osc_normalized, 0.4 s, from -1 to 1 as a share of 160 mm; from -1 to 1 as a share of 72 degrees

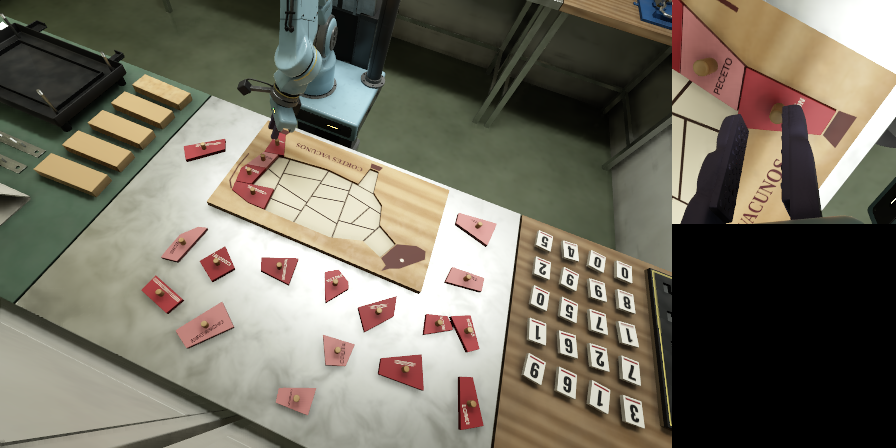R 423 44 80, 22 -27 -94, -78 -62 -1, 24. Base. Camera 960 373 697, -48 -10 -87, -38 92 10

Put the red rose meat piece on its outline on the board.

[0.236, -0.440, 0.062, 0.026, 0.023, -0.061, 0.27, 0.000, 0.000, 0.000]
